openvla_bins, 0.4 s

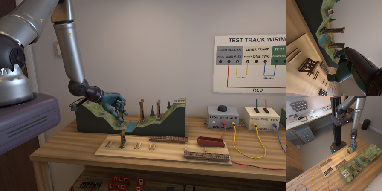R -88 89 1047, 71 70 6, 19 -28 94, 42, tips 15 8 125, 15 85 125, 6 44 74, -10 41 66, -22 39 60. Base. Camera 506, -3 -96 -27

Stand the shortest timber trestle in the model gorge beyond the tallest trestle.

123 143 127 128 128 128 111 128 128 128 128 128 128 128 128 128 128 128 128 128 128 128 128 128 128
